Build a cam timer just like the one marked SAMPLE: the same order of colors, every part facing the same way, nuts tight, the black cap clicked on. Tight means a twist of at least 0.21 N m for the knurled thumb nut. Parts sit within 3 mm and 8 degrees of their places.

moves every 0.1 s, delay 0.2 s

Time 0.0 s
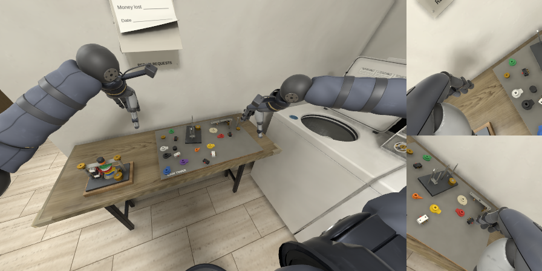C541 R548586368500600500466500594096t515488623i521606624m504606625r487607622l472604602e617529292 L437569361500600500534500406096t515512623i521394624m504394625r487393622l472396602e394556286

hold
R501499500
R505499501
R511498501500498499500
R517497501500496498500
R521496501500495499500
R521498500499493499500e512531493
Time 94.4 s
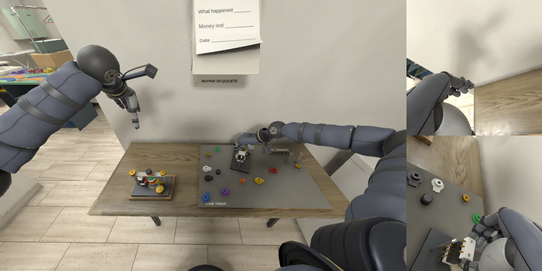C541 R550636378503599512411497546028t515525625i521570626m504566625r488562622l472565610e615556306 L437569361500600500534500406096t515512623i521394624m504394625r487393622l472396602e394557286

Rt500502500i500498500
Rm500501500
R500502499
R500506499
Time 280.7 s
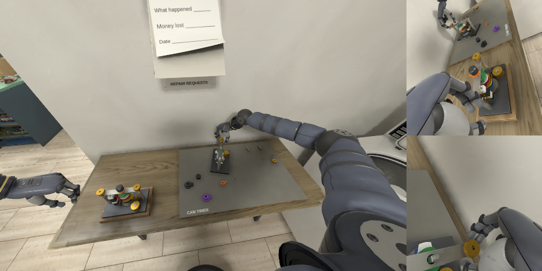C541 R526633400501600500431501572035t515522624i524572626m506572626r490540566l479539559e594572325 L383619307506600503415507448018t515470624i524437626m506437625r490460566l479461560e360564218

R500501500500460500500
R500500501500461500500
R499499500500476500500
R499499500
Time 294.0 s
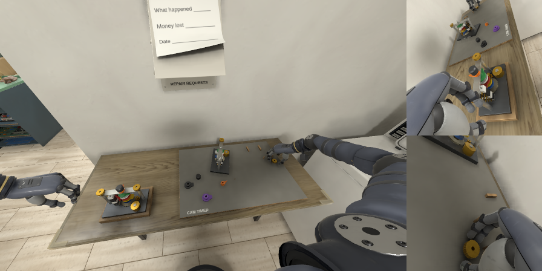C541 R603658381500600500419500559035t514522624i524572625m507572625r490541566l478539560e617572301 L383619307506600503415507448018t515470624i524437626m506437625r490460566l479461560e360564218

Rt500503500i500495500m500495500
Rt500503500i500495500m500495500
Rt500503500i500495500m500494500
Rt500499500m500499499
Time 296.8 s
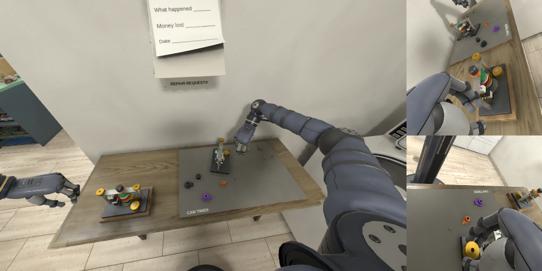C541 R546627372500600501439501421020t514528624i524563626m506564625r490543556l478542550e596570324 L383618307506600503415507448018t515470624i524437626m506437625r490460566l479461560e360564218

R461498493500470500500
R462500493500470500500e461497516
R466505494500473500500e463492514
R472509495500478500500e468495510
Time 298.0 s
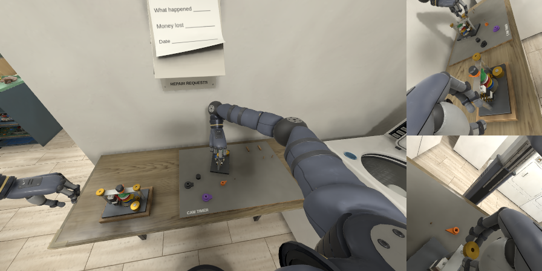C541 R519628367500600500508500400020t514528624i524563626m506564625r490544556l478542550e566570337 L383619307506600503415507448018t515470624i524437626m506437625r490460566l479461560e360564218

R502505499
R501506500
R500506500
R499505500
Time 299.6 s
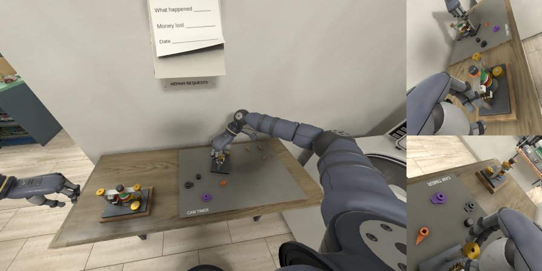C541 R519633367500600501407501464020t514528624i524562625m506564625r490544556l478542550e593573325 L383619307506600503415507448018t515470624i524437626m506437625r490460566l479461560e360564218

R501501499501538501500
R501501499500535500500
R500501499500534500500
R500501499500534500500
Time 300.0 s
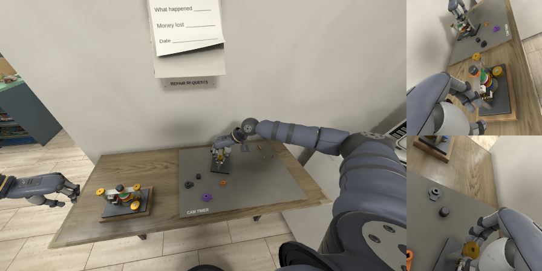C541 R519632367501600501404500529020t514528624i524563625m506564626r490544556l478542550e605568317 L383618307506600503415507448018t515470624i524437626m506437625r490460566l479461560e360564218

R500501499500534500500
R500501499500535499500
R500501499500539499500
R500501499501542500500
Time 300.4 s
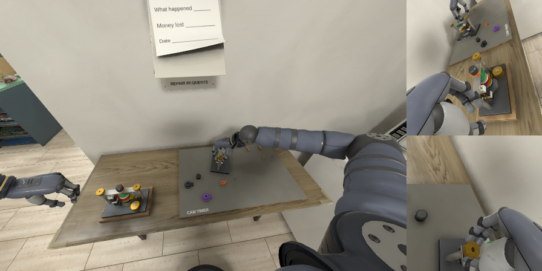C541 R519632367501600500431500573020t514528624i524563625m506564626r490544556l478542550e607567315 L383618307506600503415507448018t515470624i524437626m506437625r490460566l479461560e360564218

R500501499501547499500
R500501500500552499500
R500501500500554499500e458517525
R500501500500555499500
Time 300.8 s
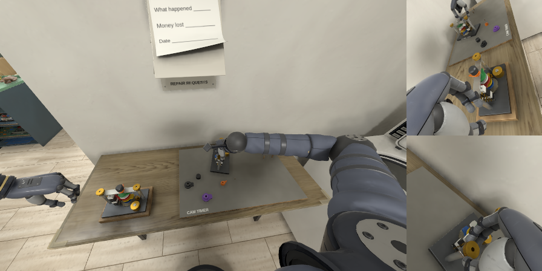C541 R519632367500600500492500600020t514528624i524563625m506564626r490544556l478542550e601573320 L383618307506600503415507448018t515470624i524437626m506437625r490460566l479461560e360564218

R500501500500555499500e453515521
R500501500499552499500e456502520
R500500499499534498500
R500500499
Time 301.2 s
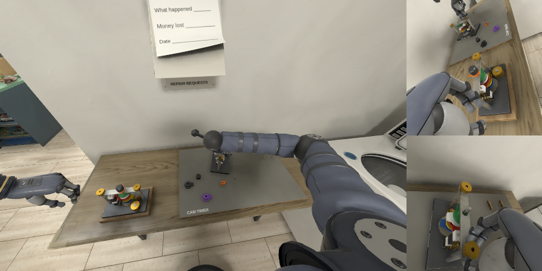C541 R519633367499600500569501573020t515528624i524563625m506564625r490544556l478542550e583580329 L383618307506600503415507448018t515470624i524437626m506437625r490460566l479461560e360564218

R500500499500502499500
hold
Rt502508498i498494498m500496498
R500500499500499500500t501503499i499498499m500499499e502494501
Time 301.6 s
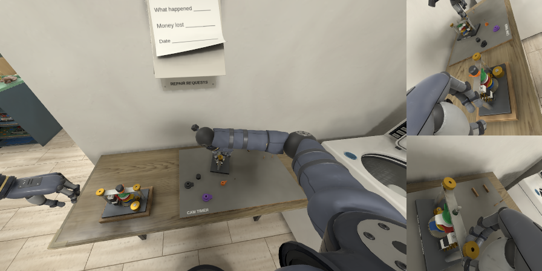C541 R519633367501600500582500557020t515528624i524563625m506564625r490544556l478542550e575580332 L383618307506600503415507448018t515470624i524437626m506437625r490460566l479461560e360564218

R500499498500497501500t500499500i500501500m500501500e504491501
R500499498501496501500t500498500i500502500m500502500e505493500
R500499498501494501500t499496500i500502500m500503500e505492500
R500500499500477500500t499495500i500503500m500504500
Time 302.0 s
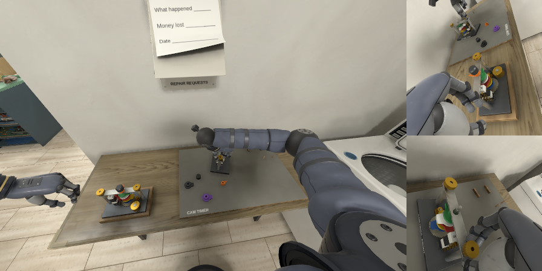C541 R519633367500600500580500560023t515527624i524565625m506565625r490544556l478542550e576578333 L383618307506600503415507448018t515470624i524437626m506437625r490460566l479461560e360564218

R501500500499457500500t500497500i500505500m500505500r500499502l500499501
R502499499500447501500i500505500r500498506l501498505
R502499499500445501500i500503500r500498504l500498504
R501500499500445500500r500498506l501499505
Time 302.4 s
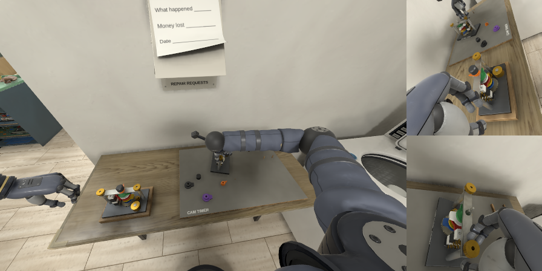C541 R520633367500600499545501589032t515523624i524570626m506571625r490543557l478541551e585574330 L383619307506600503415507448018t515470624i524437626m506437625r490460566l479461560e360564218

R501500500500445501500i500499500r500499505l501499504
R501499501500451501500r500499505l501499504
R501499501501458501500r500500502l500500502e517488486
R501499501500462501500r500500501l500500501
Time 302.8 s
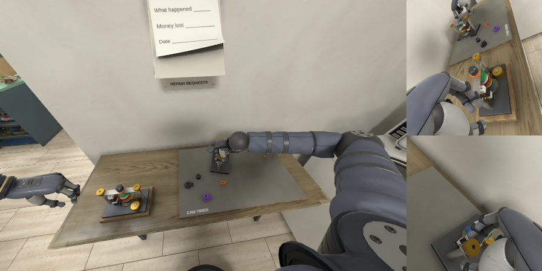C541 R520633366501600499464502593034t515523624i524571626m506572625r490540564l479539558e602569319 L383618307506600503415507448018t515470624i524437626m506437625r490460566l479461560e360564218

R501499502500465501500
R500500502500467501500
R500500502500468501500
R500499501500467501500
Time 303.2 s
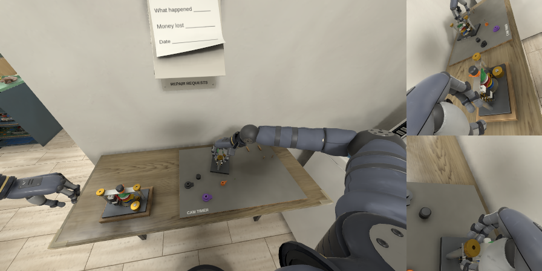C541 R520633366501600499419501559034t515523624i524571626m506572625r490540566l479539559e607565315 L383619307506600503415507448018t515470624i524437626m506437625r490460566l479461560e360564218

R500499501500465501500e489502510
R500500501500464500500
R500500501500460500500
R500501500500452500500e470509522
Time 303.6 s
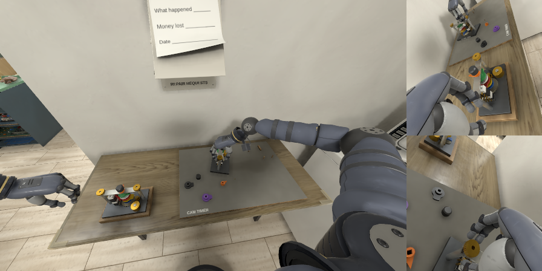C541 R520633367501600500401501512034t515523624i524571626m506572625r490540566l479539559e604565318 L383619307506600503415507448018t515470624i524437626m506437625r490460566l479461560e360564218

R499500500500446500500
R498499501500444500500e454504527
R499500500500445499500
R499500500500445499500
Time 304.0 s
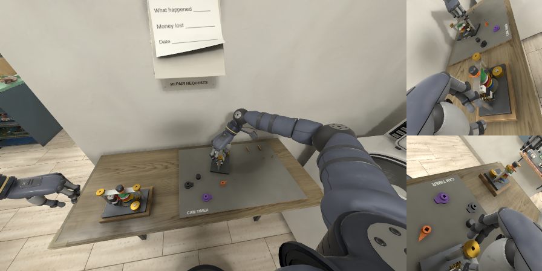C541 R520633367500600500419500441034t515523624i524571626m506572625r490540566l479539559e592569327 L383619307506600503415507448018t515470624i524437626m506437625r490460566l479461560e360564218

R500500500500457499500e463498514
R500499500500480499500
R501499501500495499500
hold
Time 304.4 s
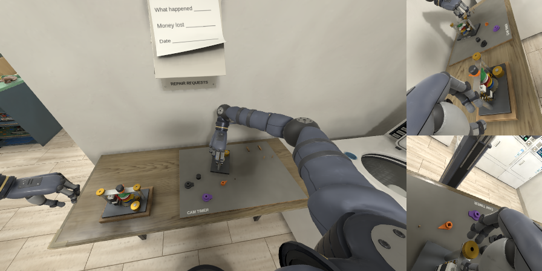C541 R520632367500600500476500403034t515523624i524571626m506572625r490540566l479539559e574569336 L383619307506600503415507448018t515470624i524437626m506437625r490460566l479461560e360564218

hold
Rt500504501i499494500m501495500
hold
Rt500504500i500494500m500495500
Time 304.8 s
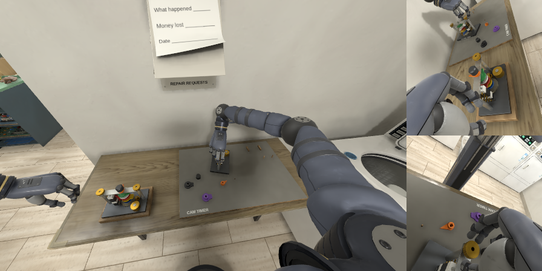C541 R520632367500600500477500403033t515523624i524571626m506571625r490540566l479539559e572568336 L383618307506600503415507448018t515470624i524437626m506437625r490460566l479461560e360564218

Rt500506500i500499500m500495500
Rt500504499i500498499m500498499
Rt501507498i499495498m500497498r500500498l500500498
Rt501511496i499493498m499495497r500500497l501500497
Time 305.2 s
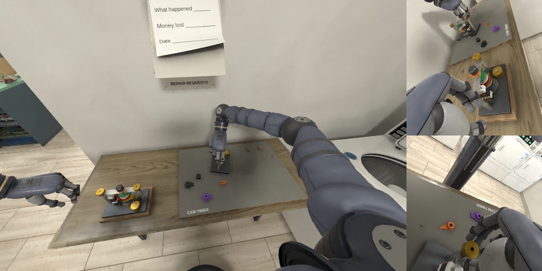C541 R520632367500600500477500403023t515528625i524566626m507566626r490540566l479539559e572568336 L383618307506600503415507448018t515470624i524437626m506437625r490460566l479461560e360564218

Rt501511497m499494498r500500497
R501500500500511500500i499493498r500500497l501501497
R501501500501532500500r500500497
R501501500501546500500t501511497r500500497l500500498e539500485
R502500499500550500500i499493498r500500497l500500498
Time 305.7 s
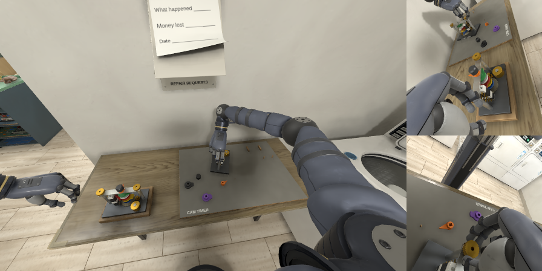C541 R520632367501600500471500404021t515529624i524565625m506565625r490540562l479539556e573569336 L383618307506600503415507448018t515470624i524437626m506437625r490460566l479461560e360564218

R501501500500550500500t502512497i499492498m500494498l500501498
R501501500500551500500r500501498l500501498e541493476
R501500500500549500500r500501498
R501501499500545501500l500501499
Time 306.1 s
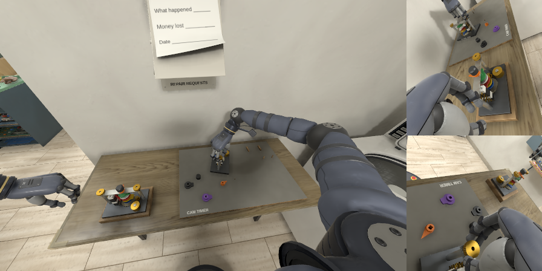C541 R520633367502600500414501449020t514530624i524565625m506565625r490540559l479540553e591569328 L383619307506600503415507448018t515470624i524437626m506437625r490460566l479461560e360564218

R501501499501542501500
R501501500501537500500r499501499l500501499
R501501499500533500500
R501501499500532500500
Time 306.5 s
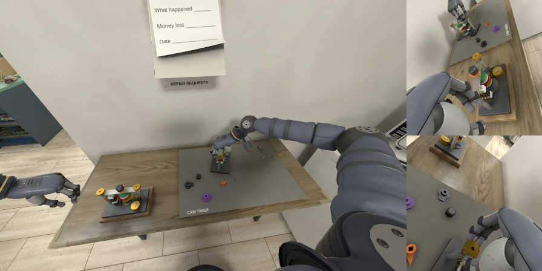C541 R520633367501600499401501517020t514530624i524564625m506565625r490541557l478541552e604565319 L383618307506600503415507448018t515470624i524437626m506437625r490460566l479461560e360564218

R501501499500532500500t503512497r500502499
R501501499500532499500
R501501499500533499500
R500501499500537500500
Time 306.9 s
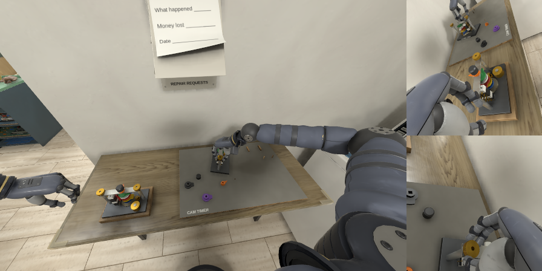C541 R520633367500600499421501562020t514530624i524564625m506565625r490542556l478542551e607563316 L383619307506600503415507448018t515470624i524437626m506437625r490460566l479461560e360564218

R500501499500543500500
R500501499500547499500e477510519
R500501499500549499500
R500501500499550499500e462510525
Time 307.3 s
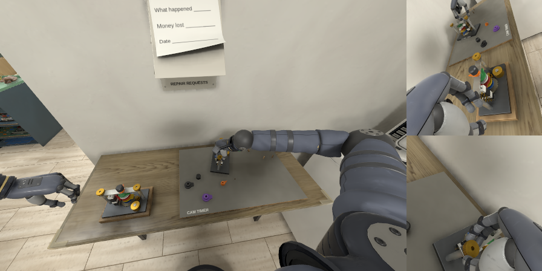C541 R520633367499600499467501595020t515530624i524565625m506565625r490543556l478542551e603567318 L383618307506600503415507448018t515470624i524437626m506437625r490460566l479461560e360564218

R500501500499551499500
R500501500499551499500
R500501499499551499500e456507519
R500501499499537498500e468498514
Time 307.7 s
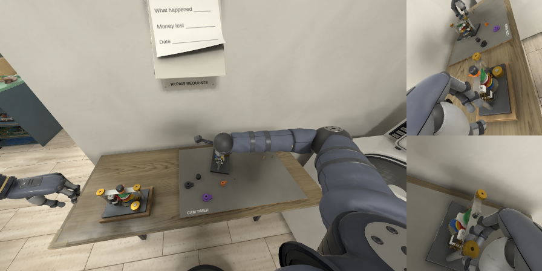C541 R519633367498600500541501591020t515529624i524564625m506565625r490543556l478542551e589572328 L383619307506600503415507448018t515470624i524437626m506437625r490460566l479461560e360564218

R500500499499516498500
hold
hold
R501501499500499500500t502509498i498495499m500496499
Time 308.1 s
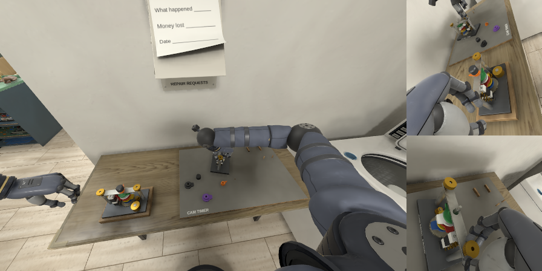C541 R520633367499600500582501558020t515529624i524564625m506565625r490543556l478542551e577573334 L383619307506600503415507448018t515470624i524437626m506437625r490460566l479461560e360564218

R500501499500497500500t500503500i500498500m500499500
R500500499500496500500t500499500i500501500m500501500
R501501499500493500500t500498500i500502500m500502500
R501501500499474500500t500497500i500503500m500503500
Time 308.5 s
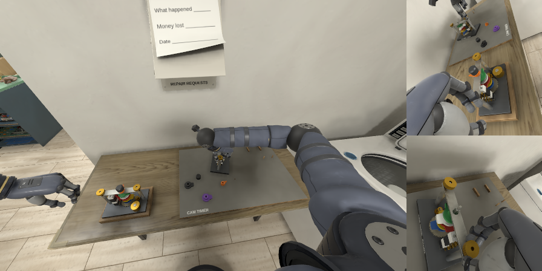C541 R519633367499600500581501559021t515529624i524565626m506565625r490543556l478542551e576573334 L383619307506600503415507448018t515470624i524437626m506437625r490460566l479461560e360564218

R501500500499455500500t500495500i500504500m500505500e535487487
R501499499500447500500i500504500r500499502l500499501
R501499499500445501500r500498506l501498505e545486476
R501499500500444501500i499501500r500499504l500498504
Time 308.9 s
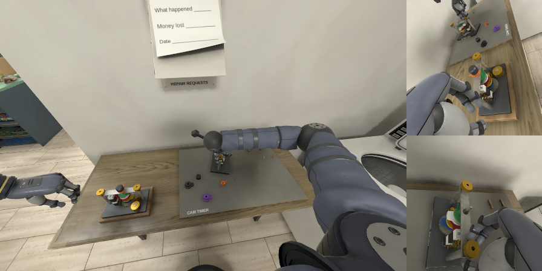C541 R520633367499600499553501585028t515525624i525569626m506569625r490543556l478542551e585570331 L383619307506600503415507448018t515470624i524437626m506437625r490460566l479461560e360564218

R501499500501445501500m501500500r500499506l501499506
R500499500501452501500r500499505e526487480
R501499501500460501500r500498503l501500504
R500499501500463501500r500500502
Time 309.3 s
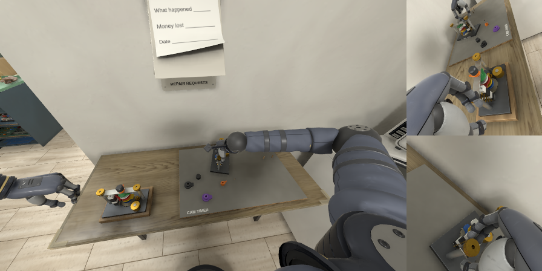C541 R520633366501600498471502596033t515523624i524571626m506571625r490541561l478540556e602565320 L383619307506600503415507448018t515470624i524437626m506437625r490460566l479461560e360564218

R500499501500466501500r500500501
R501499502500469501500
R501499502500470501500
R500500502500469501500
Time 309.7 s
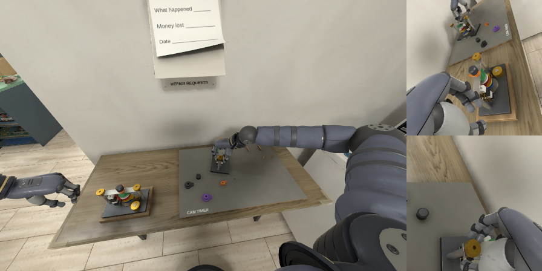C541 R520633366502600499424502564034t515523624i524571626m507571625r490540566l479539560e606561316 L383619307506600503415507448018t515470624i524437626m506437625r490460566l479461560e360564218

R499500501500467501500
R499499500500465500500e489518508
R500499500500462500500
R501501500500455500500
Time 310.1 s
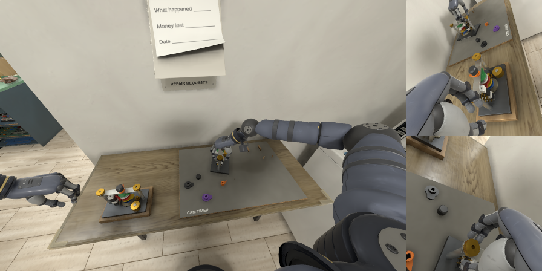C541 R520633367501600499402501522034t515523624i524571626m507571625r490540566l479539560e604562319 L383618307506600503415507448018t515470624i524437626m506437625r490460566l479461560e360564218

R499500501500448500500
R498500501500445500500
R499500501500445500500
R499500500500445499500e451496523
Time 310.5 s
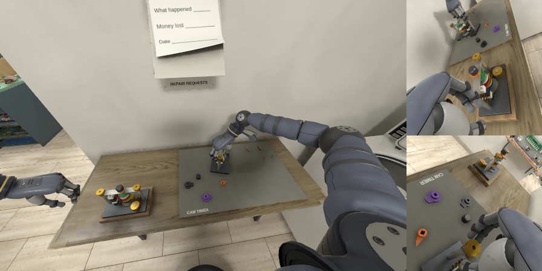C541 R520633367501600500410501456034t515523624i524571626m507571625r490540566l479539560e593569326 L383618307506600503415507448018t515470624i524437626m506437625r490460566l479461560e360564218

R500500500500451499500
R500499501501472499500
hold
hold
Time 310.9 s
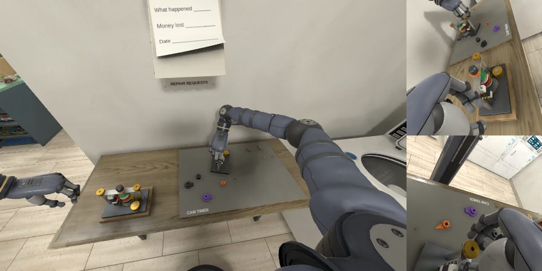C541 R520633367499600500470500405034t515523624i524571626m507571625r490540566l479539560e574570335 L383619307506600503415507448018t515470624i524437626m506437625r490460566l479461560e360564218

R502500500500500499500
hold
hold
hold
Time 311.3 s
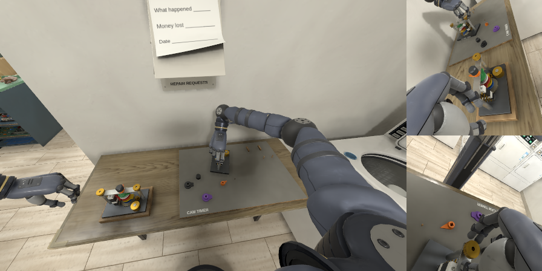C541 R520633367500600500477500403034t515523624i524571626m507571625r490540566l479539560e572570336 L383618307506600503415507448018t515470624i524437626m506437625r490460566l479461560e360564218

Rt500502500i500498500m500499500
Rt500505500i500494500m500495500
Rt500505500
Rt500505500i500494500m500495500
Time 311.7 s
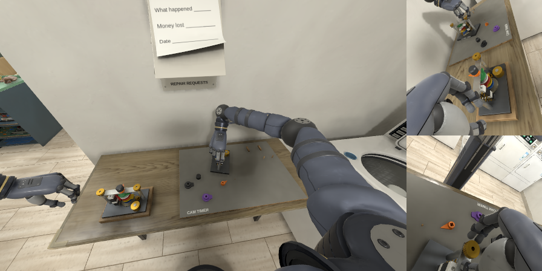C541 R520633367501600500477501403033t515523624i524571626m507571625r490540566l479539560e572569336 L383619307506600503415507448018t515470624i524437626m506437625r490460566l479461560e360564218

Rt500504500m499500500
Rt500503499i500497499m500499499
Rt500508497i499495498m500496498r500500498l500500498
Rt501511497i499494498m500495498r500500497
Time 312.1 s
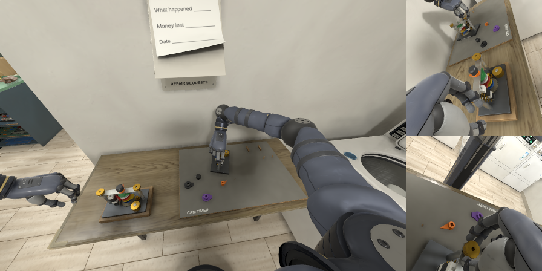C541 R520633367501600500477501403023t515528625i524565626m506567625r490540566l479539560e572569336 L383618307506600503415507448018t515470624i524437626m506437625r490460566l479461560e360564218

R500500500500501500500t501508498i499495499r500500497l501500497
R499499500500515500500t501508498i499495499r500500497e512497496
R499499500500536500500r500500497l501500498
R500499500500548501500t500509498i499494498r500500497l500500498
R500499500501550501500r500500497l500500498e544497480
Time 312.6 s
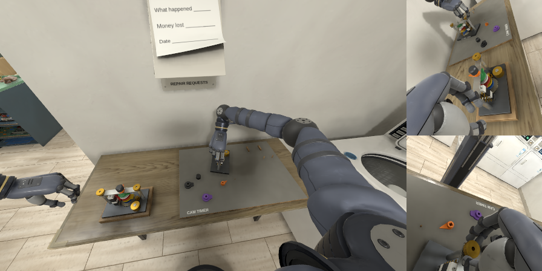C541 R520633367501600500468501405022t516529624i524565626m506566625r490540562l479540557e574569335 L383618307506600503415507448018t515470624i524437626m506437625r490460566l479461560e360564218

R500499500501550500500r500501497l500500498
R500499500500550500500t501511497i499493498m500494499l500501498
R500499500500548501500t501512496r500501498l500501498
R500499500501545501500i499493498l500501498e527489480
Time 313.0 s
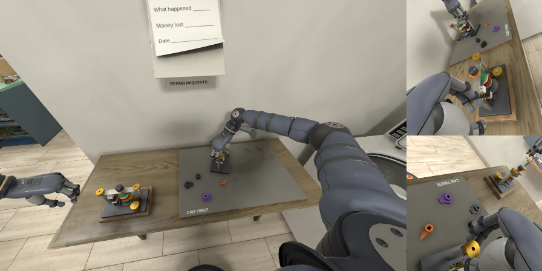C541 R519633367502600500412502453021t515529624i524565625m506566625r490540559l479540554e592568327 L383618307506600503415507448018t515470624i524437626m506437625r490460566l479461560e360564218

R500499500501541501500m499494498r499501499
R500499500500536501500t501512497l500501499
R500499500500533500500t501510498r500502499
R500500500500532500500t501511497
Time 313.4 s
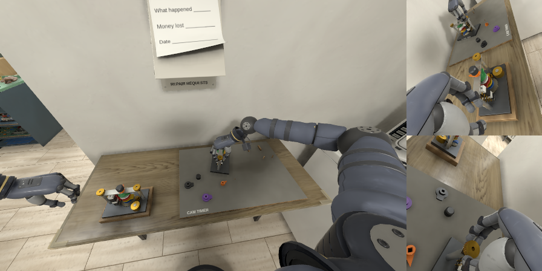C541 R520633367501600500402501520021t515529624i524564625m506566625r490541557l478541552e604565318 L383619307506600503415507448018t515470624i524437626m506437625r490460566l479461560e360564218

R500500500500532500500t501508498i499495499m500496498
R500500500500532500500
R500500500500533500500
R500499500500539500500
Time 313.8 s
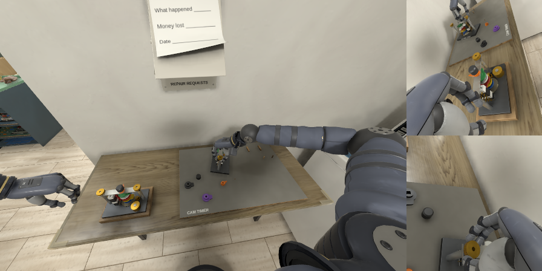C541 R520633367501600499423501564021t515529624i524564625m506566625r490543556l478542551e607564316 L383619307506600503415507448018t515470624i524437626m506437625r490460566l479461560e360564218

R500499500500544500500
R500500500500547500500t501510497i498493498m500494498
R500500500500550500500t501511497m500493498e467509524
R500499500500551499500t501512497i498492498
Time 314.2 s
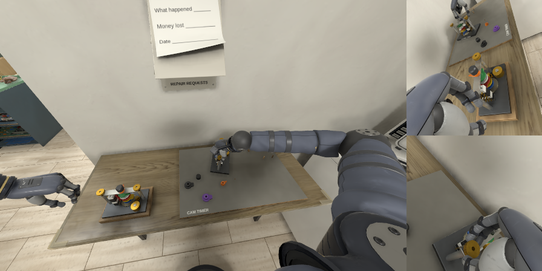C541 R519633366500600499471501596021t515529624i524565626m506567625r490543556l478542551e603567319 L383619307506600503415507448018t515470624i524437626m506437625r490460566l479461560e360564218

R500499500500550499500
R500500499499550499500t501511497i499493498m500494498
R500500499499549499500t501512497e460505517
R500499499500533499500e473495512
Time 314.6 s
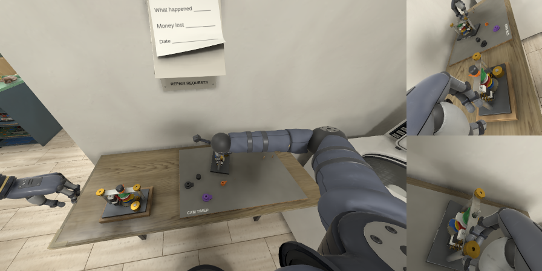C541 R519633367499600500545501589021t515529624i524564626m506566625r490543556l478542551e587573329 L383619307506600503415507448018t515470624i524437626m506437625r490460566l479461560e360564218

R500499498500513499500
hold
hold
R501499499499498500500t501510497
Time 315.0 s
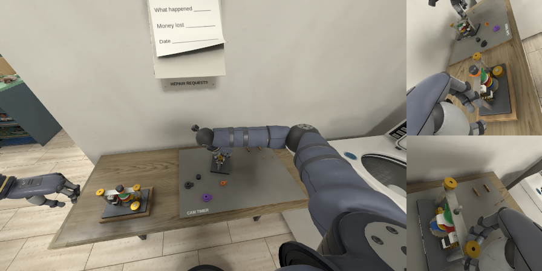C541 R519633367500600500582500557021t515530624i524565626m506566625r490543556l478542551e576574334 L383619307506600503415507448018t515470624i524437626m506437625r490460566l479461560e360564218

R500499499499496500500t500504499i499497499m500497499e502493501
R500499498500496500500t500499500i500501500m500501500e503490501
R501499498500493500500t500498500i500502500m500502500e505490500
R501500499500474500500t500497500i500503500m500503500
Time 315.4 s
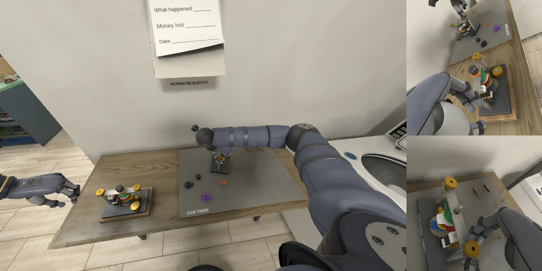C541 R519633367500600500581500559021t516529624i524565626m507566625r490543556l478542551e575572334 L383619307506600503415507448018t515470624i524437626m506437625r490460566l479461560e360564218

R501500500500454501500t500496500i500503500m500504500
R502500499500446501500t500496500i500504500r500498504l501498502
R502499499500445500500t499497500m500501500r500499504l501498503
R501499500500445500500t499498500r500498507l500498505
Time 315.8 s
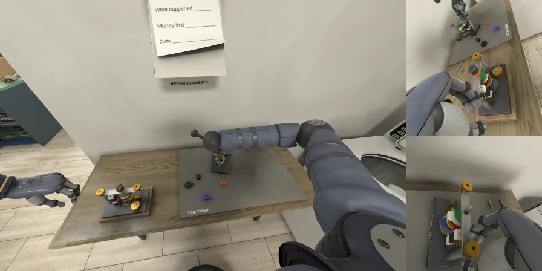C541 R519633367500600499553501585028t516526624i524569626m507570625r490543556l478542551e584568331 L383619307506600503415507448018t515470624i524437626m506437625r490460566l479461560e360564218

R500499500500445501500i499500500l500499504
R500499500500452501500t500499500r500499505e527490479
R501499501501459501500r500500502l500500502
R501500501500463501500r500500502
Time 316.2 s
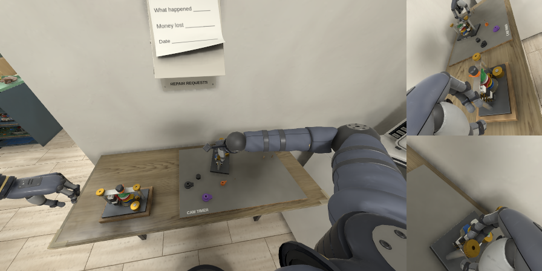C541 R519633366501600498472502596033t515523624i524571626m507571625r490540563l478539556e601565321 L383618307506600503415507448018t515470624i524437626m506437625r490460566l479461560e360564218

R501500501500466501500l501500502
R501499502500468501500
R501499502500469501500
R500499501500469501500
